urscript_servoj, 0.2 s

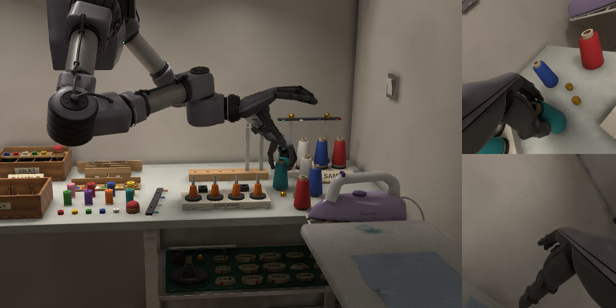R joints -15 57 134 154 44 -111, 506 -353 419, 80 -19 -57, 58 4 81, 96, tips 15 -12 123, 26 105 124, 5 106 125, -16 106 122, -40 102 103. L joints 31 14 48 32 -47 -33, 618 379 91, 0 0 -100, -97 25 0, 41, tips 15 -17 125, 23 -73 126, 5 -72 126, -11 -40 66, -27 -38 59. Torso joints 714. Base. Camera 213 -1674 704, 10 96 -26, 99 -10 1
servoj([-0.2590, 0.9947, 2.3409, 2.6797, 0.7699, -1.9422]) # right
rq_move(0) # right
set_thumb([0.015, -0.012, 0.123]) # right
set_index([0.026, 0.105, 0.124]) # right
set_middle([0.005, 0.106, 0.125]) # right
set_ring([-0.016, 0.106, 0.122]) # right
set_little([-0.040, 0.102, 0.103]) # right
servoj([0.5436, 0.2461, 0.8424, 0.5558, -0.8290, -0.5792]) # left
rq_move(146) # left
set_thumb([0.015, -0.017, 0.125]) # left
set_index([0.023, -0.073, 0.126]) # left
set_middle([0.005, -0.072, 0.126]) # left
set_ring([-0.011, -0.040, 0.066]) # left
set_little([-0.027, -0.038, 0.059]) # left
set_torso([0.714])
set_base([0.000, 0.000, 0.0000])

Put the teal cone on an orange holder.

servoj([0.5426, 0.2462, 0.8436, 0.5550, -0.8296, -0.5785]) # left
rq_move(159) # left
set_thumb([0.015, -0.017, 0.124]) # left
set_index([0.022, -0.067, 0.126]) # left
set_middle([0.005, -0.071, 0.126]) # left
